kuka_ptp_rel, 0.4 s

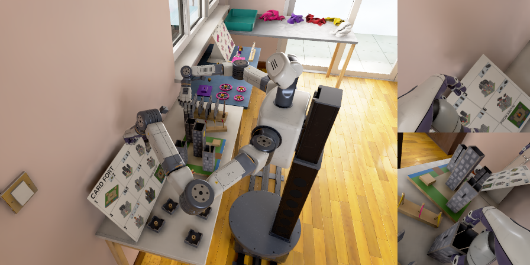R joints 89 32 -91 62 127 -83 -83, 603 -153 126, 0 -1 -100, -36 93 0, 49, tips 15 14 124, 24 78 125, 7 78 125, -9 40 61, -21 40 56. L joints 96 72 -70 102 83 -81 23, 550 373 297, 0 0 -100, -99 13 0, 74, tips 15 -3 124, 24 -91 126, 7 -91 125, -10 -40 66, -21 -39 59. Torso joints 554. Base. Camera -45 977 1060, 35 -67 -65, -90 -44 -2

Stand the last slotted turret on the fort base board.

R: PTP_REL {A1 1.22, A2 0.12, A3 0.65, A4 0.28, A5 0.18, A6 -1.20, A7 1.08}
R: GRIP(34.9)
R: SET_thumb({thumb_x 0.0, thumb_y 0.9, thumb_z -0.2})
R: SET_index({index_x -0.3, index_y -1.2, index_z -0.3})
R: SET_ring({ring_x -0.9, ring_y 0.9, ring_z -3.1})
R: SET_little({little_x -0.3, little_y 0.0, little_z -1.7})
L: PTP_REL {A1 0.01, A2 0.08, A3 0.02, A4 0.08, A5 0.03, A6 0.00, A7 0.01}
L: GRIP(73.6)
